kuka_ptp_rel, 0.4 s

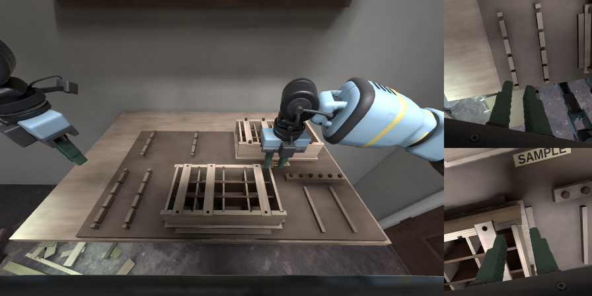R joints 111 39 -84 109 -88 96 -109, 457 -159 1013, 0 0 -100, -1 -100 0, 31. L joints 124 69 -81 118 104 -106 26, 399 344 1107, 0 0 -100, -42 -91 0, 16. Torso joints 451. Base. Head 0 45. Camera 168 0 1369, 71 0 -71, 0 -100 0

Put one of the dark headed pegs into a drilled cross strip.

R: PTP_REL {A1 -2.49, A2 9.34, A3 -0.11, A4 -1.39, A5 -2.32, A6 -1.39, A7 -10.92}
L: PTP_REL {A1 -0.02, A2 0.01, A3 -0.01, A4 -0.03, A5 -0.02, A6 0.01, A7 -0.05}
